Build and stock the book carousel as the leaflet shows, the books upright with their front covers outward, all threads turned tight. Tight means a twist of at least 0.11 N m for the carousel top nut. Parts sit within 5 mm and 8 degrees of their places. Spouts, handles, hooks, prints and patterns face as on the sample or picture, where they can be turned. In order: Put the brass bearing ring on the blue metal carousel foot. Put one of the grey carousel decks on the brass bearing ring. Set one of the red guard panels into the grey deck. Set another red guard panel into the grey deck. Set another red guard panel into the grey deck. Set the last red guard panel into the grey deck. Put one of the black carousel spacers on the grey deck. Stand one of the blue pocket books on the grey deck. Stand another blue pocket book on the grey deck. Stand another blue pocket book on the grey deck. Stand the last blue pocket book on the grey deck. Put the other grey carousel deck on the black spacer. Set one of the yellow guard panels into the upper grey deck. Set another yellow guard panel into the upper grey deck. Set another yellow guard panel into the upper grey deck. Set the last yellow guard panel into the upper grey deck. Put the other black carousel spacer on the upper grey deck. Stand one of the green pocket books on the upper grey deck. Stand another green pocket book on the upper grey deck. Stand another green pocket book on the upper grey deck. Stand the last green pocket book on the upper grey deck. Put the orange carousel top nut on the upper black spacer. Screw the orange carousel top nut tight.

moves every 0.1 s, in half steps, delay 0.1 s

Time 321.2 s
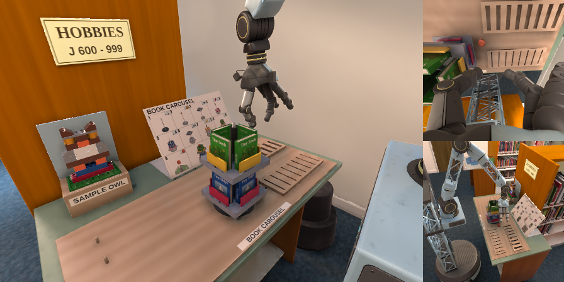C526 R540562418510599497580494559046t500464676i530623658m500534678r470625657e561413343

R483536496499582498500
R480536493498582496500
R478536488498582496500
R476540484499582498500
R475546482497582499500
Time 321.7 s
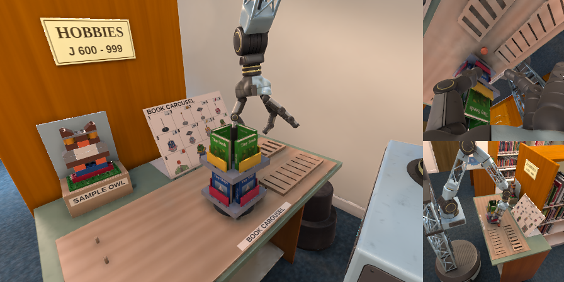C526 R536571417508599489599491489046t500464676i530623658m500534678r470625657e548419347

R481548484497570499500
R484548487497550499500
R492536490498528501500
hold
R500502500
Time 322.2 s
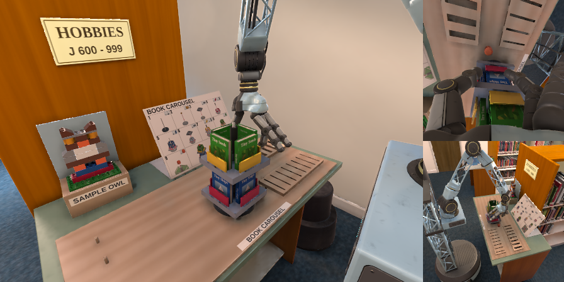C526 R531584413501599485575489434046t500464676i530623658m500534678r470625657e538425351

hold
hold
R507518506499498503500
R513536512495496504500
R524558522493496505500
